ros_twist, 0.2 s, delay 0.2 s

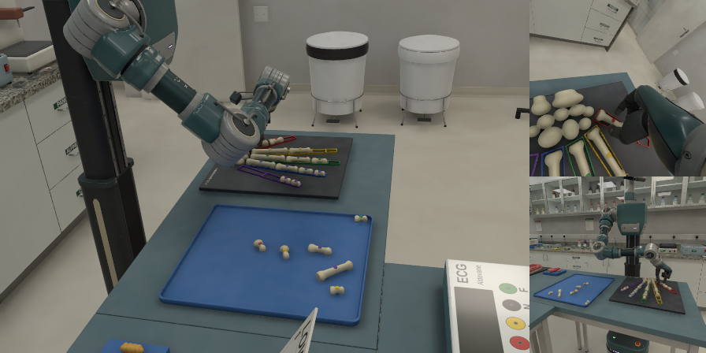R 243 264 41, -1 -1 -100, -62 79 0, 12, tips 15 27 124, 15 65 125, 6 45 65, -10 42 58, -22 41 52. Base. Camera 651 -1130 687, -24 85 -47, 97 24 -6

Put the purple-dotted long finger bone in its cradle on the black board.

twist: {linear: {x: 0.100, y: -0.184, z: 0.023}, angular: {x: 0.00, y: 0.04, z: -0.35}}
gripper: {position: 0.015}
thumb: {thumb_x: 0.000, thumb_y: 0.000, thumb_z: 0.000}
index: {index_x: 0.000, index_y: 0.000, index_z: 0.000}
middle: {middle_x: 0.000, middle_y: 0.000, middle_z: 0.015}
ring: {ring_x: 0.000, ring_y: -0.006, ring_z: 0.008}
little: {little_x: -0.002, little_y: 0.001, little_z: 0.008}
cmd_vel: {linear: {x: 0.000, y: 0.000}, angular: {z: 0.00}}
